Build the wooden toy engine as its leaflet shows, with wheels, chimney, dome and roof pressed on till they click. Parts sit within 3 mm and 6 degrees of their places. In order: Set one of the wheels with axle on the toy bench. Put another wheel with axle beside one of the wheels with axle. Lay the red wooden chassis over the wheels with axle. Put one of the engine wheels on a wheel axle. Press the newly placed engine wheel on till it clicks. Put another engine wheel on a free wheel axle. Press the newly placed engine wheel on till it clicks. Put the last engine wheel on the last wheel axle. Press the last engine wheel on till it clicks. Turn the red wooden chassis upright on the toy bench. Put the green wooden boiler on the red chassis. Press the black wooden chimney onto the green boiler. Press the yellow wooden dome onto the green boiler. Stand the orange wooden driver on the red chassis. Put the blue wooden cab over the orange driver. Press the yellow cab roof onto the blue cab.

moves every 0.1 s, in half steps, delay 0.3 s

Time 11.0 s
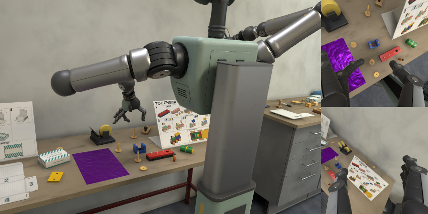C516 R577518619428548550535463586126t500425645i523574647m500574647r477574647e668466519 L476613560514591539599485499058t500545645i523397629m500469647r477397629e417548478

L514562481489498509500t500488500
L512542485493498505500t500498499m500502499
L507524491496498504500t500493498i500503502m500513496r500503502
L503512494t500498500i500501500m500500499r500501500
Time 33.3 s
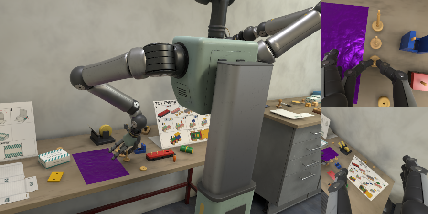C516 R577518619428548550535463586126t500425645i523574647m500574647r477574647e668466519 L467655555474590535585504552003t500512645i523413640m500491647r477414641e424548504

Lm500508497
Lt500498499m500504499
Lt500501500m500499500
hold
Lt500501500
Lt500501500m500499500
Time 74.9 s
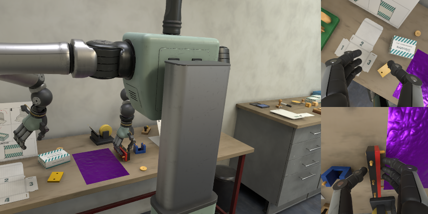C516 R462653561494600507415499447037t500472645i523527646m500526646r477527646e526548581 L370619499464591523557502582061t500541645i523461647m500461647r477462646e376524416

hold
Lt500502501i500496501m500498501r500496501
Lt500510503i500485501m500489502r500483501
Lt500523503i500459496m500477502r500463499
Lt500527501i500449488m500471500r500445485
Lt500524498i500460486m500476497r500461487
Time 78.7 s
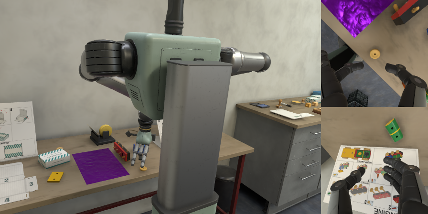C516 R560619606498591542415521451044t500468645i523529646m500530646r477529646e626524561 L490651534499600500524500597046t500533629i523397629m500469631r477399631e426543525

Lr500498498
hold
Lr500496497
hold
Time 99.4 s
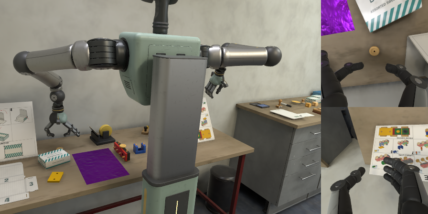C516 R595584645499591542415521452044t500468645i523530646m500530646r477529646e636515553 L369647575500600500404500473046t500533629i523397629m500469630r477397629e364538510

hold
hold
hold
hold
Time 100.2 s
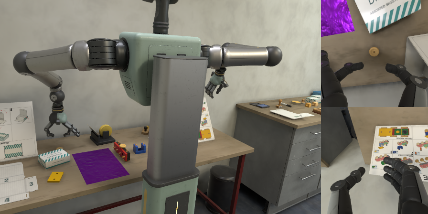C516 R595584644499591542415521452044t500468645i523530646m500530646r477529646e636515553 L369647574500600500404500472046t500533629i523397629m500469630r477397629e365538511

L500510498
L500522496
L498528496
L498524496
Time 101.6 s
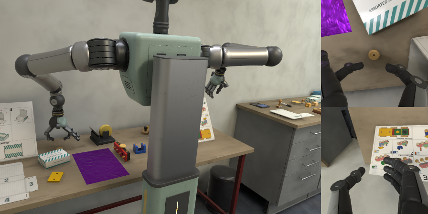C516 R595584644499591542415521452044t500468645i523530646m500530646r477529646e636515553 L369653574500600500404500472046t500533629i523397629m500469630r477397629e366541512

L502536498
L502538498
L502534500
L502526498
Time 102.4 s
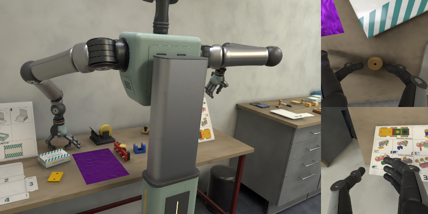C516 R595584644499591542415521452044t500468645i523530646m500530646r477529646e636515553 L370665575500600500404500472046t500533629i523397629m500469630r477397629e369548515

hold
L500500498
L500504498
L500506498
L500506498500498500500
L500506498
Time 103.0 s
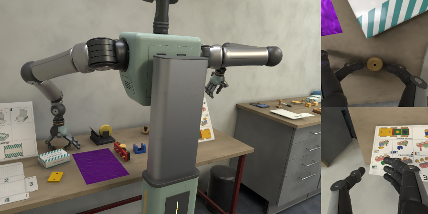C516 R595584644499591542415521452044t500468645i523530646m500530646r477529646e636515553 L370666575500600500404500472046t500533629i523397629m500469630r477397629e369549515

L500506498
hold
L500498498m500499501
hold
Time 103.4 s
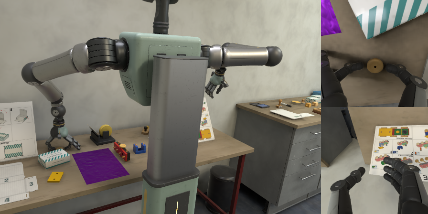C516 R595584644499591542415521452044t500468645i523530646m500530646r477529646e636515553 L370668575500600500404500472046t500533629i523397629m500469630r477397629e370550516

hold
hold
hold
hold
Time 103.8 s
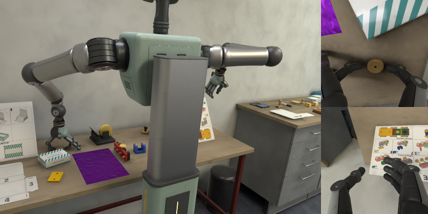C516 R595584644499591542415521452044t500468645i523530646m500530646r477529646e636515553 L370667575500600500404500472047t500533629i523397629m500469630r477397629e370550516

Lt500497500m500503500
Lt500494500m500507500
Lt500491500m500510500
Lt500489500m500511500
Lt500498499m500501499
Lt500497498i500504503m500505497r500504503
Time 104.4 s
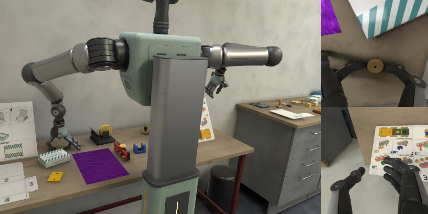C516 R595584644499591542415521452044t500468645i523530646m500530646r477529646e636515553 L370667575500600500404500472040t500530629i523397629m500473630r477397629e370550516

Lt500495497i500506505m500510495r500506505
Lt500494497i500506505m500512495r500506505
Lt500493497i500506505m500512495r500506505
Lt500492497i500506505r500506505
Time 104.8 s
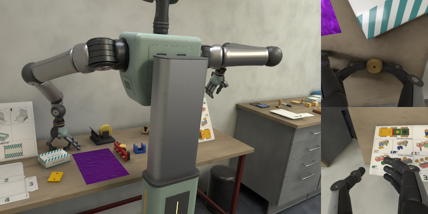C516 R595584644499591542415521452044t500468645i523530646m500530646r477529646e636515553 L370667575500600500404500472033t500526629i523400631m500476630r477400631e370550516

Li500506505m500512496r500506505
Li500506505r500506505
hold
L496498496i500506505m500512495r500506505
L496492496500500502500i500507505r500507505
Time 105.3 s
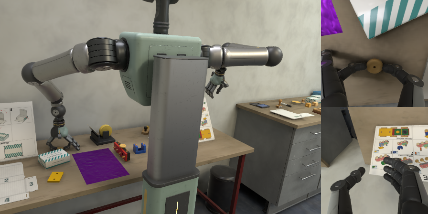C516 R595584644499591542415521452044t500468645i523530646m500530646r477529646e636515553 L371667575501600500404501472031t500526628i523403634m500477630r477403634e369550516

L500478498500502502500
L504454498500506502500
L512434499500516502500i500504502r500503502
L522422498500530500500
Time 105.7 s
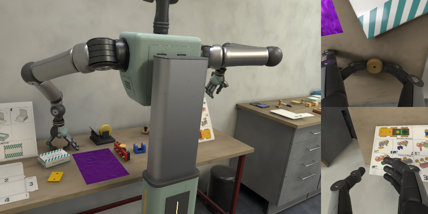C516 R595584644499591542415521452044t500468645i523530646m500530646r477529646e636515553 L370666575501600500404501472031t500526628i523407637m500477630r477407637e369549515

L532420499500544500500i500504502r500502501
L542426498500560500500i500505503
L550438499498568500500i500505503r500502501
L558448500498572500500i500504502r500503502e499466514
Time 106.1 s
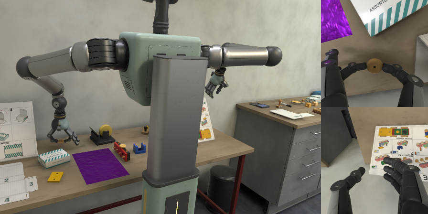C516 R595584644499591542415521452044t500468645i523530646m500530646r477529646e636515553 L373653575500600500401500484031t500526628i523413641m500477630r477412640e366542512

L564456500500574500500e502466522
L568460499500572500500e504474522
L572466499498572500500i500502501r500500499
L574472499498572500500
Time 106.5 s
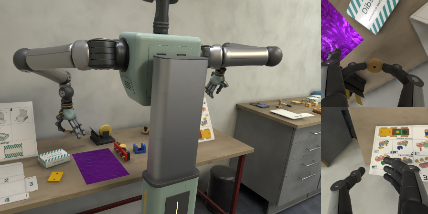C516 R595584644499591542415521452044t500468645i523530646m500530646r477529646e636515553 L384639575500600500406500533031t500526628i523418644m500477630r477414642e364534512

L574478499500572500500r500501500
L576484500500572500500r500505502
L576488500500572500500
L576492500500572500500r500505502e525488553
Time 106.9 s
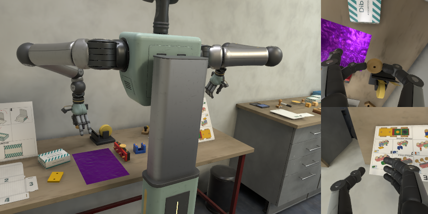C516 R595584644499591542415521452044t500468645i523530646m500530646r477529646e636515553 L399632575500600500437500578031t500526628i523420645m500477630r477416642e366529518

L578496500498572500500e530494557
L578500500498570500500e534500558
L579506498500572500500
L577512498500572500500
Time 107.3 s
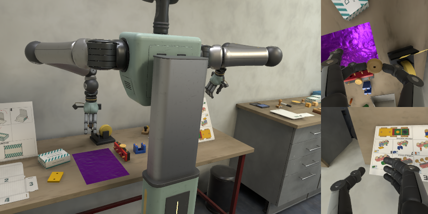C516 R595584644499591542415521452044t500468645i523530646m500530646r477529646e636516553 L416629576499600500489500599031t500526628i523421645m500477630r477421644e370528528

L574520499500570498500
L572528499500572498500
L564538498500566500500
L554544499500554500500
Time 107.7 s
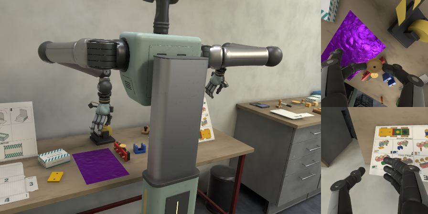C516 R595584644499591542415521452044t500468645i523530646m500530646r477529646e636515553 L433631576499600499542501591031t500526628i523421645m500477630r477422645e378528541

L542546498500538500500
L528544497500522500500
L514534497
L506520497500502500500
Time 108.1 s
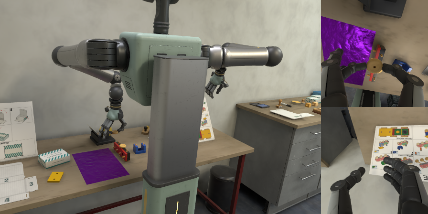C516 R595584644499591542415521452044t500468645i523530646m500530646r477529646e636515553 L448639576499600499580501560031t500526628i523421645m500477630r477422645e389534551

L502508496
L500502498
hold
hold
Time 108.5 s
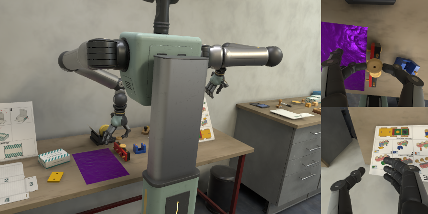C516 R595584644499591542415521452044t500468645i523530646m500530646r477529646e636515553 L452646576499600499586502551031t500526628i523421645m500477630r477422645e393539554

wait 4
L498500500
L498502504502500498500
L497504506
L497508508
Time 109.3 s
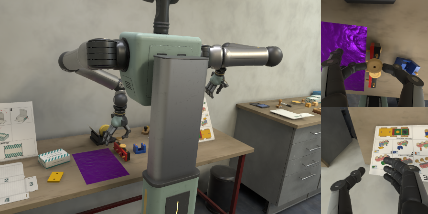C516 R595584644499591542415521452044t500468645i523530646m500530646r477529646e636515553 L452647576499600499586502552031t500526628i523421645m500477630r477422645e393539554

L497510508
L497510506
L498506502
L500504498
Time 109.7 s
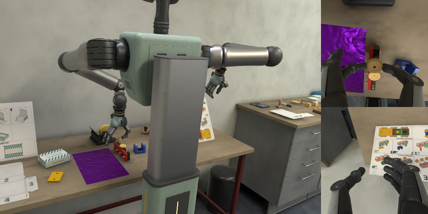C516 R595584644499591542415521452044t500468645i523530646m500530646r477529646e636515553 L452648578499600500586501552031t500526628i523421645m500477630r477422645e393540554

hold
hold
hold
hold
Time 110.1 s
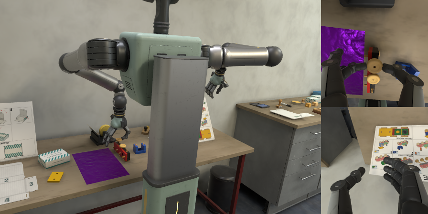C516 R595584644499591542415521452044t500468645i523530646m500530646r477529646e636515553 L452650579499600500586501552031t500526628i523421645m500477630r477422645e394541554

hold
L498500498
L500504498
L500506496
L500506496
L498504498
L498502498
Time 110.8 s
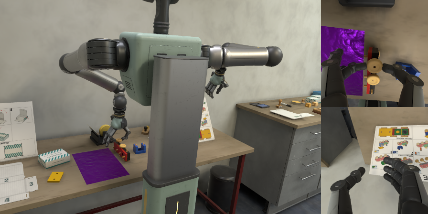C516 R595584644499591542415521452044t500468645i523530646m500530646r477529646e636515553 L452651579499600500586501552031t500526628i523421645m500477630r477422645e394541554

L498504498
L500506498
L500506498
L500506498
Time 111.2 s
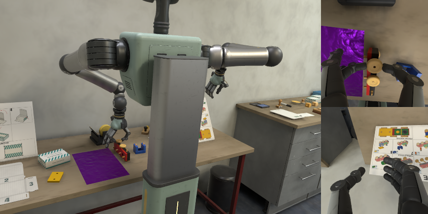C516 R595584644499591542415521452044t500468645i523530646m500530646r477529646e636515553 L452652579499600500586501552031t500525628i523421645m500477630r477422645e394542554

L500506498
L500504496
L500498498
L498498498
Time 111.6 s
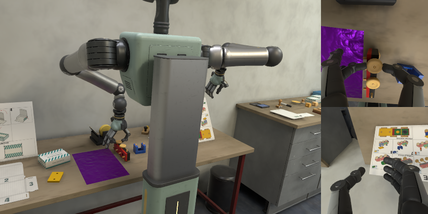C516 R595584644499591542415521452044t500468645i523530646m500530646r477529646e636515553 L452654580499600500586501552031t500525628i523421645m500477630r477422645e395543554

hold
hold
hold
hold
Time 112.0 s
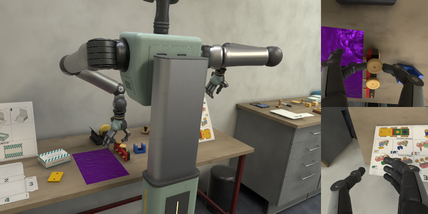C516 R595584644499591542415521452044t500468645i523530646m500530646r477529646e636515553 L452653579499600500586501552031t500525628i523421645m500477630r477422645e395543554

Lt500495499m500510496
Lt500498500m500504499
Lt500501500m500500501
L500500496m500499500
hold
Lt500501499m500499499
Lt500503500m500498500
Lt500505500m500496500
Lt500504500m500497500
Lt500502500i500489494r500489494
Li500484490r500483491
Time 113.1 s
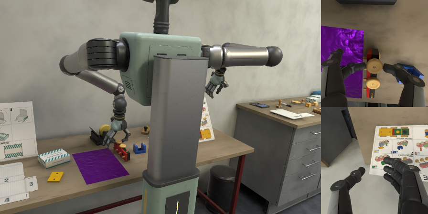C516 R595584644499591542415521452044t500468645i523530646m500530646r477529646e636515553 L452654579499600500586501552036t500528628i523421645m500474630r477422645e395543554

Lt500500501i500483489
Li500488492r500488491
Li500492493m500499501r500493494
Li500496496r500493494
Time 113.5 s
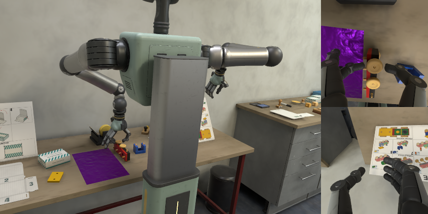C516 R595584644499591542415521452044t500468645i523530646m500530646r477529646e636515553 L452654579499600500586501552042t500531628i523412640m500471630r477412640e395543554

Li500496496
Li500496496
Li500494494
L498492498
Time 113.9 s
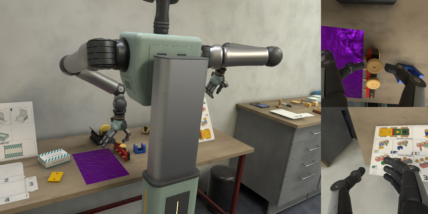C516 R595584644499591542415521452044t500468645i523530646m500530646r477529646e636515553 L452654579499600500586501552043t500531629i523402633m500471631r477400631e395543554

L498484498i500496496
L500482498i500496496
L500482498t500498500m500502500
L498488498t500494500m500505500
L496496496t500491500m500508500
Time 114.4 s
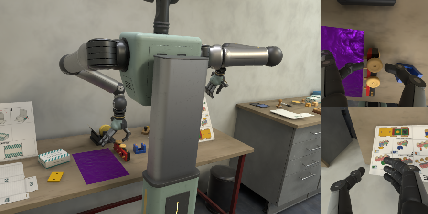C516 R595584644499591542415521452044t500468645i523530646m500530646r477529646e636515553 L452652579499600500586501552043t500531629i523401633m500470631r477398630e394542554

Lt500489500m500510500
Lt500490500m500511500
Lt500492500m500505500
Lt500500499i500496496m500501499
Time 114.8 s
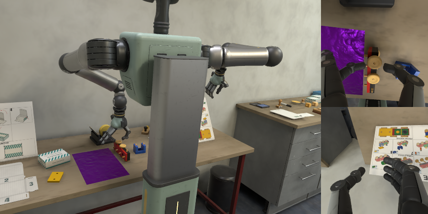C516 R595584644499591542415521452044t500468645i523530646m500530646r477529646e636515553 L452650579499600500586501552034t500527629i523402633m500475631r477398630e394541554

Lt500500497i500497497m500508496r500502501
Lt500503499i500496496m500501500r500499499
Lt500499500m500501501
Lt500497499i500496496m500503499r500499500
